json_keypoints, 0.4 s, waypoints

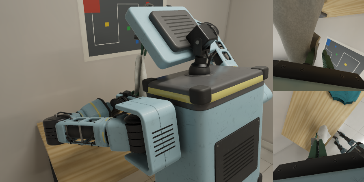R 464 -94 562, 20 1 -98, -72 -68 -15, 6. L 483 -51 331, 42 -91 -1, 91 42 0, 26. Base. Camera -377 532 779, 76 -52 -39, -57 -82 -2
{"right": {"points": [439.9, -95.2, 679.7, 473.2, -85.2, 564.1, 454.8, -102.7, 560.1]}, "left": {"points": [432.3, 57.4, 331.7, 503.8, -41.6, 330.8, 462.2, -61.0, 330.9]}, "base": [0.0, 0.0, 0.000]}

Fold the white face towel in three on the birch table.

{"right": {"points": [439.7, -94.2, 679.6, 473.7, -84.5, 564.1, 454.3, -102.9, 560.1]}, "left": {"points": [431.0, 58.7, 319.7, 498.2, -42.4, 319.0, 464.7, -58.0, 319.3]}, "base": [0.1, 0.0, 0.000]}
